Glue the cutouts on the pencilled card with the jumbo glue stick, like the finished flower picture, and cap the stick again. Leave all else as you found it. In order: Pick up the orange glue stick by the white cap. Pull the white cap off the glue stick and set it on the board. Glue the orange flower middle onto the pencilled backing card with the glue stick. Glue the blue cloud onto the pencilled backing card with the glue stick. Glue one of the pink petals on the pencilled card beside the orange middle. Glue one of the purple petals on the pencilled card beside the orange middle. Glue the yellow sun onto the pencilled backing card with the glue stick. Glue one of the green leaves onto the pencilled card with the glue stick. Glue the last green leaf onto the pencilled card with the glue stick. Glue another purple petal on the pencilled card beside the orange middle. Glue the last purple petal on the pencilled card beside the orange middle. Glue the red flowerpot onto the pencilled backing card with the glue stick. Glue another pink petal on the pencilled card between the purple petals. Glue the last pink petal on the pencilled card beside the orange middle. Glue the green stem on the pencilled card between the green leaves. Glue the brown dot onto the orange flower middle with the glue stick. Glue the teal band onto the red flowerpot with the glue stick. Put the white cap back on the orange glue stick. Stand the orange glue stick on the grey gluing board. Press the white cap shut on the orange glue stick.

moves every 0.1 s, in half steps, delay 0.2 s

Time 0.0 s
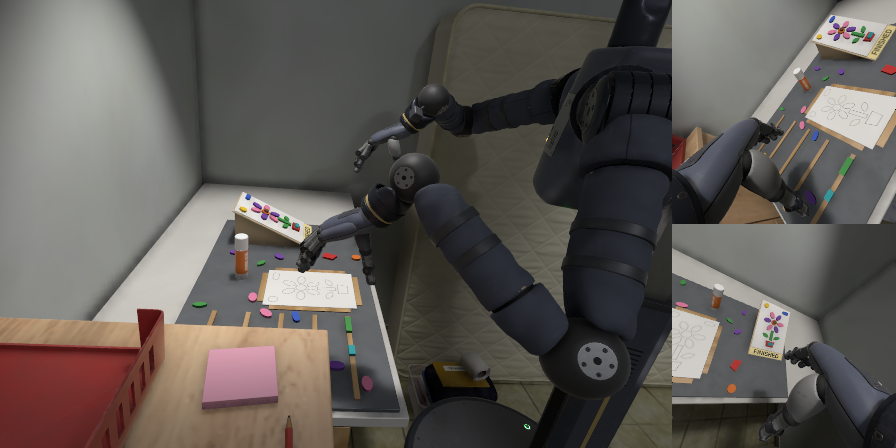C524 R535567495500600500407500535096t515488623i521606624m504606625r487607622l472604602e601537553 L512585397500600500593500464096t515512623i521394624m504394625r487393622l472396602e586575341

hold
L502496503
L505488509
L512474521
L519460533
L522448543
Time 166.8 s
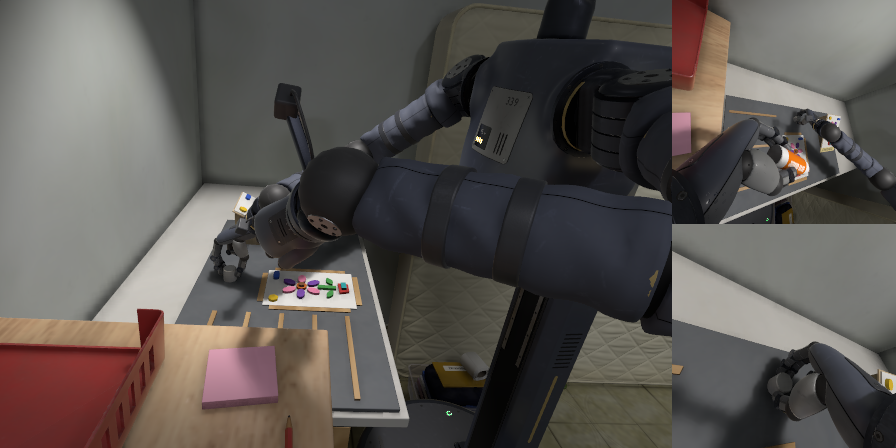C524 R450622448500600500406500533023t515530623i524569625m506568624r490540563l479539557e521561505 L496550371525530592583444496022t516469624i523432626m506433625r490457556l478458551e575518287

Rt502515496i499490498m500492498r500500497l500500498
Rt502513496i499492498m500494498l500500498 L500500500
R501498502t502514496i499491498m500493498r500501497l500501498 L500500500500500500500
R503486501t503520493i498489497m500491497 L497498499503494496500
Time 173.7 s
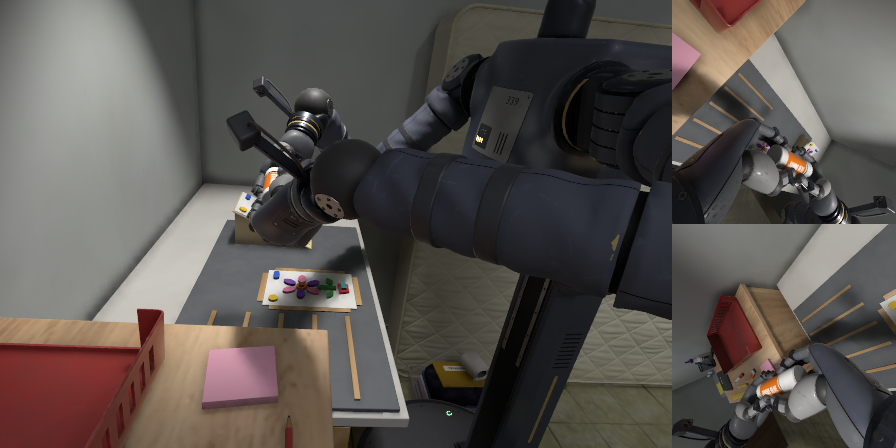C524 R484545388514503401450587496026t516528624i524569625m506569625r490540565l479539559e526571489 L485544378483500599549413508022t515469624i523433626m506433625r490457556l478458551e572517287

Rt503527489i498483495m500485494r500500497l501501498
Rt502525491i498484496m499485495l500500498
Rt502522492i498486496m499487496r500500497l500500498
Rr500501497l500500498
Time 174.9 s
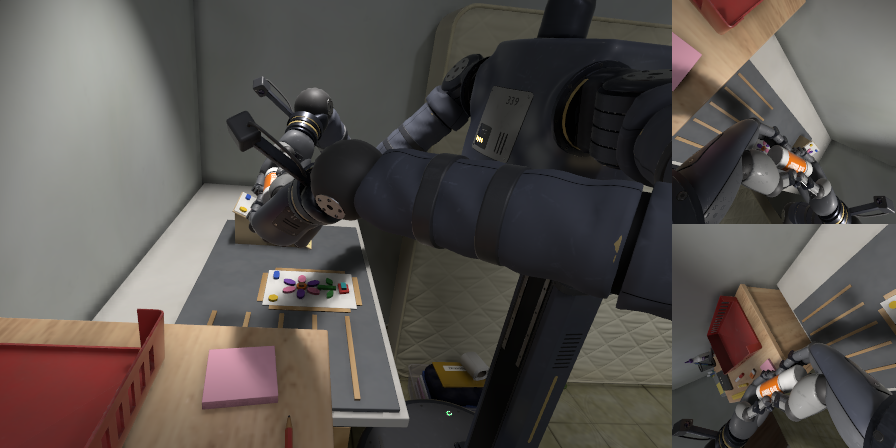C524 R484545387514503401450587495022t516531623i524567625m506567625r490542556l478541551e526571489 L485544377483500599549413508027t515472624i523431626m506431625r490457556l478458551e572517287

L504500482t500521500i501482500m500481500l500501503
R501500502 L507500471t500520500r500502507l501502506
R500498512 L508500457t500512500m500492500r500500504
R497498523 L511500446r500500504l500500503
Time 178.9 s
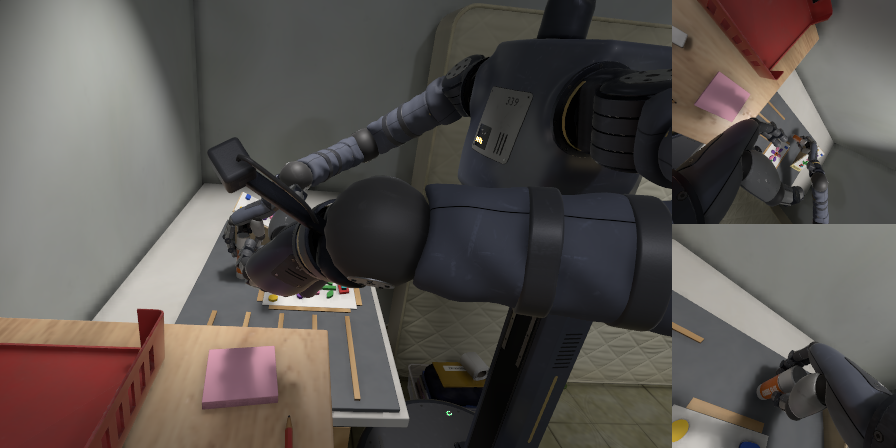C524 R457611452496600501400496503022t515531624i524567625m505567625r490543556l478542551e525555520 L489544351484500599549413508070t515496625i524411626m506411625r490460566l479461559e588514284

Rt502524491i498486496m500487495
R500498500t501508498i499495499m500495499
Rt500499500i500501500m500501500
R500496500t500498500i500502500m500502500
R500490500t500498500i500503500m500503500
R500480500t500497500i500504500m500504500
R503468501t500490500i500508500m500508500r500498504l500499504
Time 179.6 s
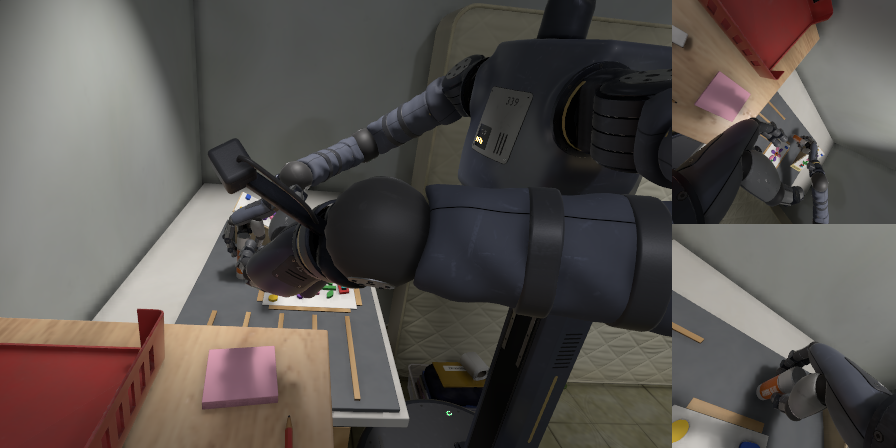C524 R457610452496600501400496503026t515528624i524569626m505569626r490543556l478542551e525555520 L489545350483500599549413508070t515496625i524411626m506411625r490460566l479461559e588514284

R503458501t500491500i500504500m501506500l500499503
R500454500m501503500r500498507l501498506
R498454501r500500504l500500503
R500460500r500500502l500500503
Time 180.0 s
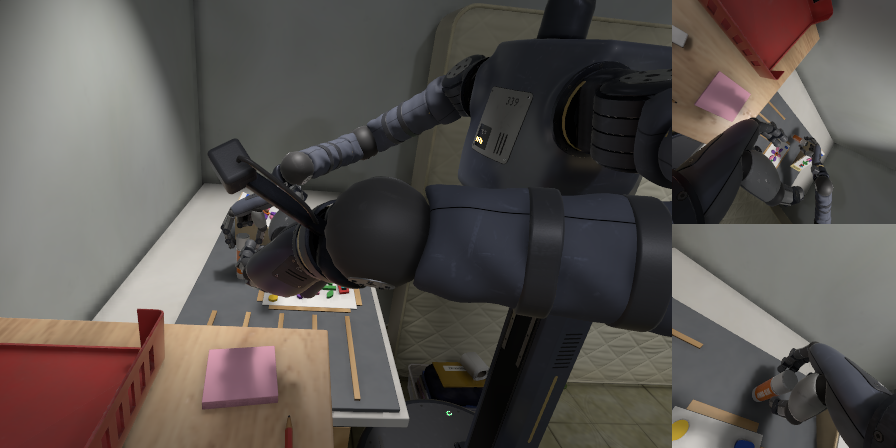C524 R457604452496600501400496503041t515520624i524576626m505576626r490542559l478541553e525553521 L489545350483500599549413508070t515496625i524411626m506411625r490460566l479461559e588514284

R500470500t500505501i500495500m500495500r500499504l501499503
R496484500500500496500i500494500m500494500l501499503
R492496502498500492500t500505500i500494500m500494500
R494502501t500506500i500494500m500494500
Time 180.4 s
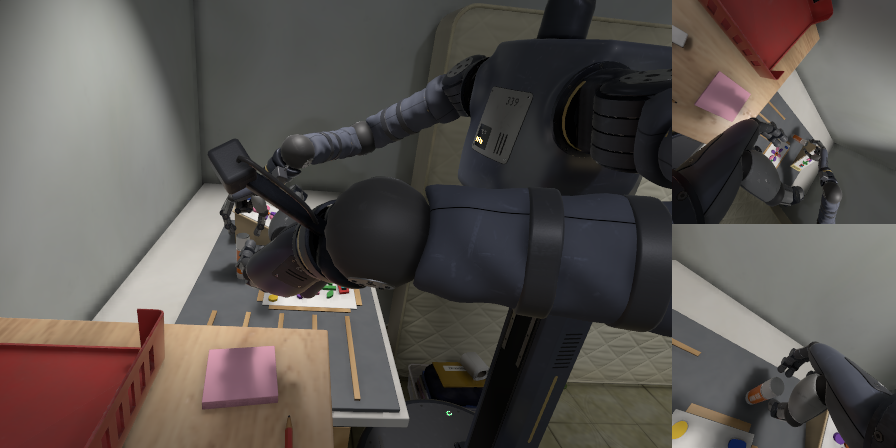C524 R457595452496600501400496503041t515519624i524574626m506575626r490541563l478540558e523551522 L489545350483500599549413508070t515496625i524411626m506411625r490460566l479461559e588514284

R497504499499500498500t500506500i500494500m500494500
Ri500494500m500494500
Rt500505500i500494500m500494500
Rt500505500i500494500m500494500
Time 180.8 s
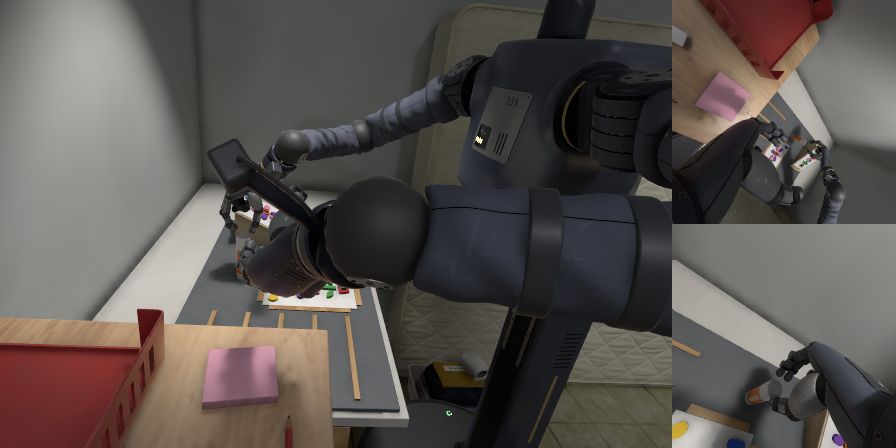C524 R456595452500600500400500503023t515527625i524565626m506566626r490540566l479539560e522550521 L489545351483500599549413508070t515496625i524411626m506411625r490460566l479461559e588514284

Rt499506500i500494500m500494500
Rt499506500i500493500m500494500
Rt500506500i500493500m500494500
Rt500506499i500493499m500494499
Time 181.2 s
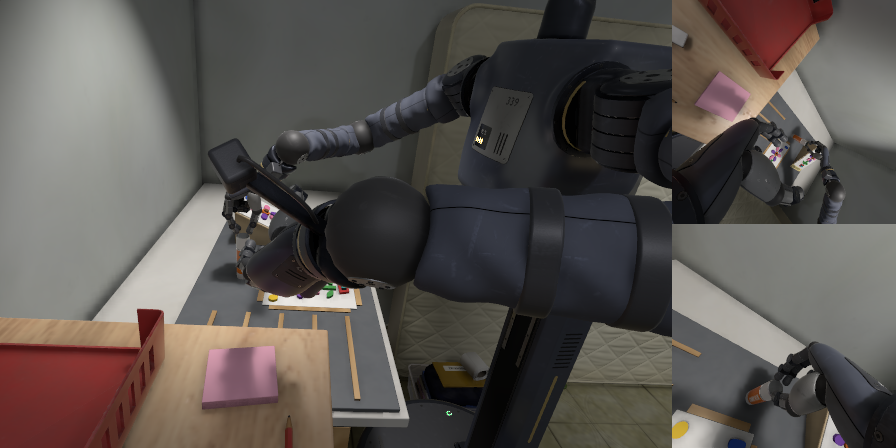C524 R456595452500600500400500503012t515532625i524559626m506559626r490540566l479539560e522550521 L489545350483500599549413508070t515496625i524411626m506411625r490460566l479461559e588514284

Rt500506499i500496499m500495499
Rt500502499m500499499
Rt501507498i499496499m500497499r500500499l500500499
Rt502516494i497491497m499493497r500500497l500500497
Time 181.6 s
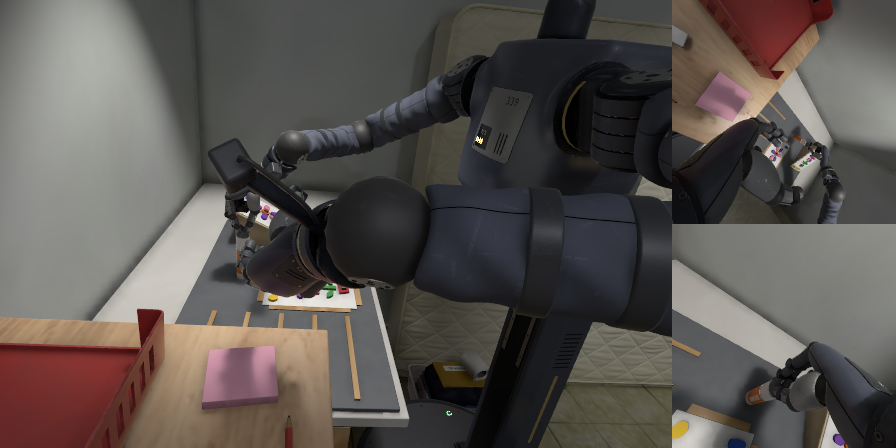C524 R456595452500600500400500503000t515539624i524551625m506552625r490540566l479539560e522550521 L489545350483500599549413508070t515496625i524411626m506411625r490460566l479461559e588514284

R503504501t503524489i496487494m499489494l501500497
R507510501t502517493i497491496m499493496r500500497l501501497
R504512500t501507497i499496498m500497498r500500497l501501497
R502510499t500499500i500499500m500501501r500500497
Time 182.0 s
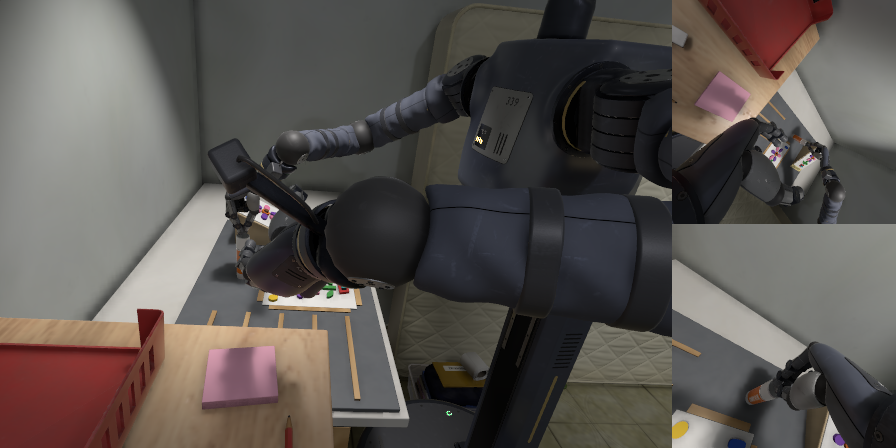C524 R456595452500600500400500503000t515544623i523549625m506550624r490540564l479539557e522550521 L489545350483500599549413508070t515496625i524411626m506411625r490460566l479461559e588514284

R500510500i501500500r500500497l500500498
R501514502t501505498i500498499m500499499r500501498l500501499
R501520502t502515494i498494497m499494497
R501524502t504525489i496489495m499489494l500501499
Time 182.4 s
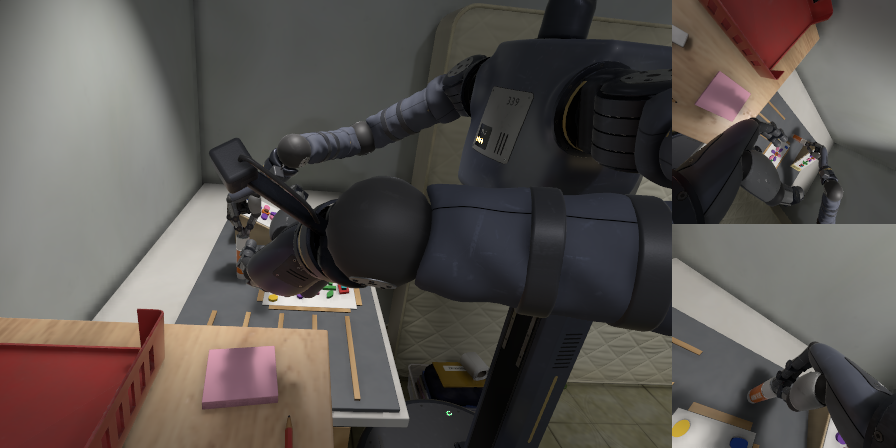C524 R456597452499600500400499504000t515542623i524549625m506550625r490540560l479540554e523551522 L490544350483500599549413508070t515496625i524411626m506411625r490460566l479461559e588514284

R501526502501500497500r499501498l500500498
R502528503m501491495l500500498
Rt505521490
Rr500501499l500501499
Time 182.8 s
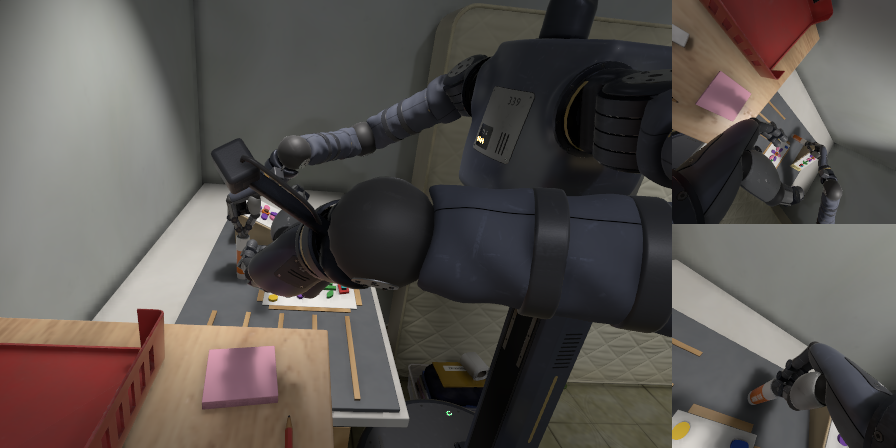C524 R456597452498600499400498503000t513545622i523547624m503548623r490541559l479541553e523552521 L490544350483499599549413508070t515496625i524411626m506411625r490460566l479461559e588514284

Rr500501499
hold
Rr500501499
R502520503
R502510503e497494502
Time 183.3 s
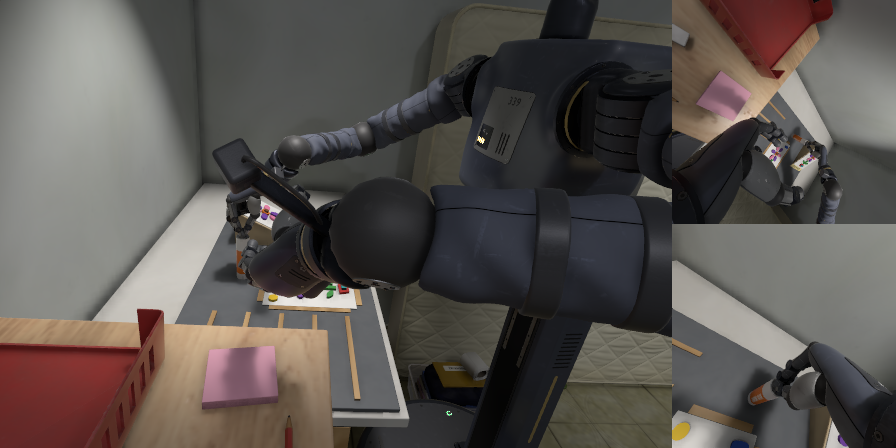C524 R456597452498600499400498503000t515545623i523548625m508549624r490542557l478542551e523552521 L490544350483499599549413508070t515496625i524411626m506411625r490460566l479461559e588514284

R502500503t502511495i499498498m498498497r500500502l500499501
R504486503t500490501i501514501m499514501r500499504l501499503
R506464499t500475502i501523501m500524502r500498508l501498507
R512446498t500473503i501521501m500522502l501498506
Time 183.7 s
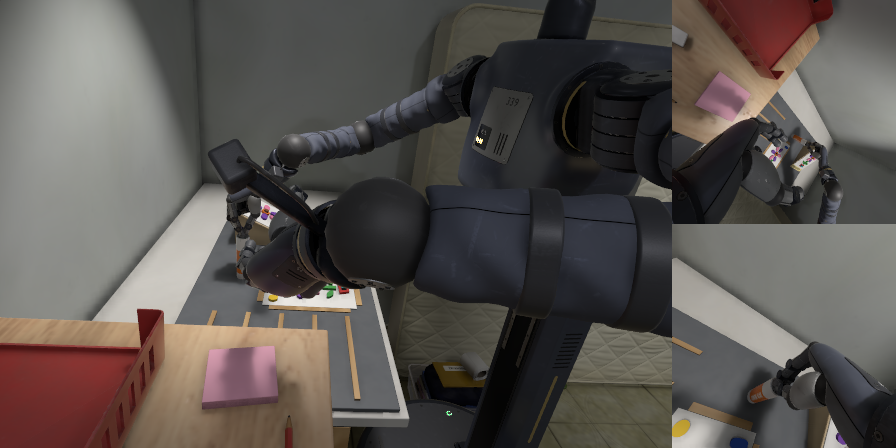C524 R457596452500600500400500504000t515545622i523552625m507552624r490542558l478541552e523550522 L489545351484500599549413508070t515496625i524411626m506411625r490460566l479461559e588514284

R533444493i500515500m500514501
R550452490r500500502l500499502
R543464494r500500502l500500502
R528478496
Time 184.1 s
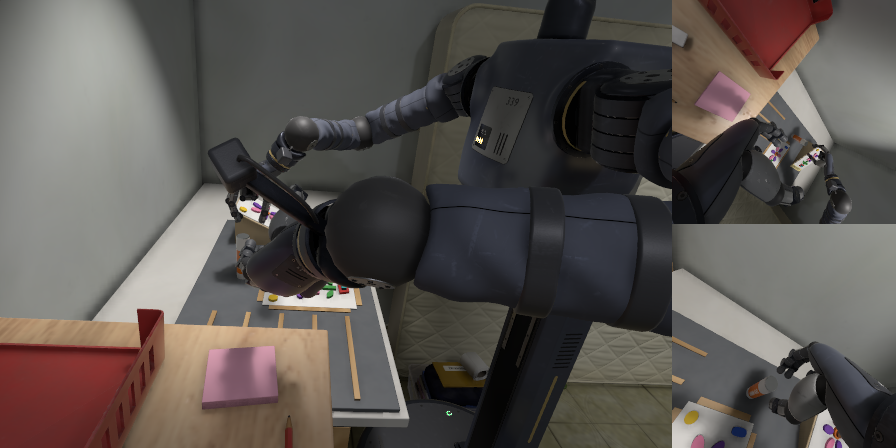C524 R463585451499600500400499504040t515519625i524575626m507574626r490541565l479539558e522548524 L489544350484500599549413508070t515496625i524411626m506411625r490460566l479461559e588514284

R512492498
R503498498
hold
hold
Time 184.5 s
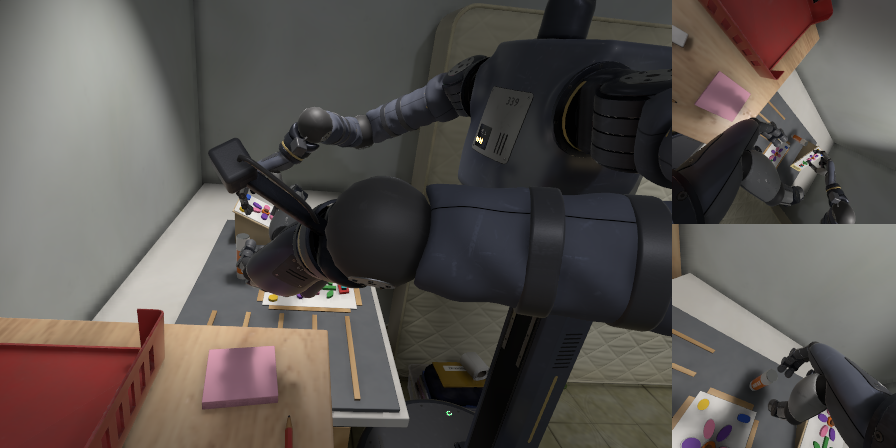C524 R467582450499600500400499504042t515518625i524575626m507575626r490541566l479539560e522547524 L489544350483500599549413508070t515496625i524411626m506411625r490460566l479461559e588514284

hold
hold
hold
hold
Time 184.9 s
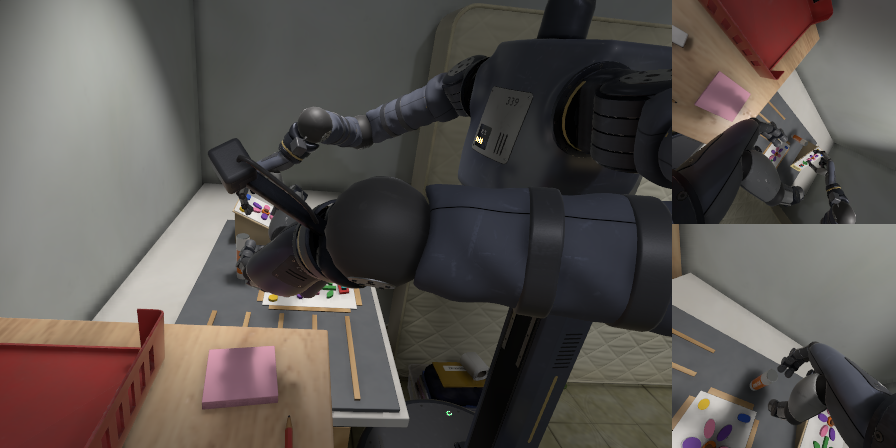C524 R467582450500600500400500504042t515518625i524575626m507575626r490541566l479539560e522547524 L489545350483500599549413508070t515496625i524411626m506411625r490460566l479461559e588514284

hold
hold
hold
hold
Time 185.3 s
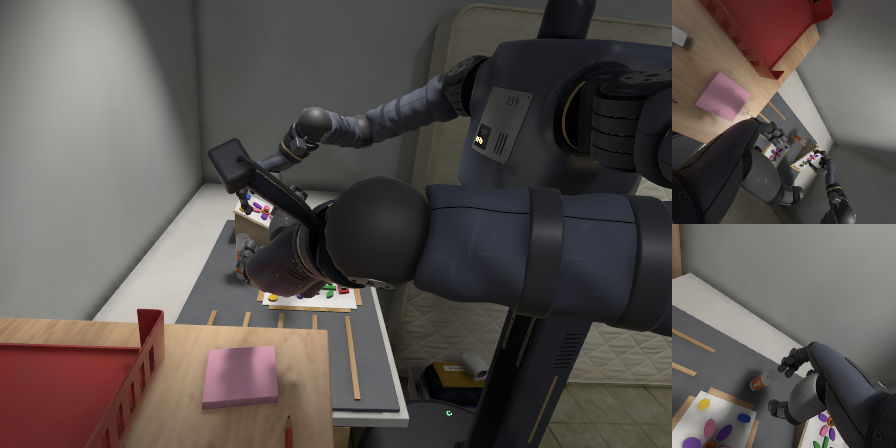C524 R467582450500600500400500504042t515518625i524575626m507575626r490541566l479539560e522547524 L489545350483500599549413508070t515496625i524411626m506411625r490460566l479461559e588514284

done
